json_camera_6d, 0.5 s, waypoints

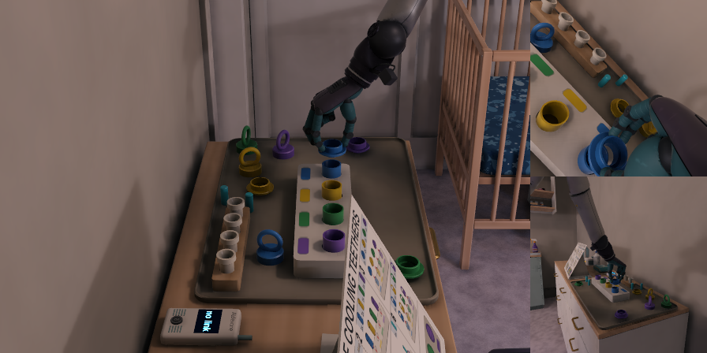R 136 -70 1605, 3 88 48, -98 11 -14, 35, tips 14 19 124, 24 69 126, 6 70 125, -10 43 56, -22 42 51. Base. Camera 839, -4 -87 -48
{"arm": {"position": [0.136, -0.070, 1.605], "rotation": [0.179, 0.471, -0.864, -0.983, 0.111, -0.143], "gripper": 0.035, "thumb": [0.014, 0.019, 0.124], "index": [0.024, 0.069, 0.126], "middle": [0.006, 0.070, 0.125], "ring": [-0.010, 0.043, 0.056], "little": [-0.022, 0.042, 0.051]}, "base": [0.000, 0.000, 0.000]}

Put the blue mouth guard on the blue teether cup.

{"arm": {"position": [0.136, -0.050, 1.609], "rotation": [0.181, 0.615, -0.768, -0.983, 0.104, -0.148], "gripper": 0.020, "thumb": [0.016, 0.035, 0.121], "index": [0.023, 0.060, 0.124], "middle": [0.006, 0.064, 0.123], "ring": [-0.010, 0.044, 0.056], "little": [-0.022, 0.042, 0.051]}, "base": [0.000, 0.000, 0.000]}
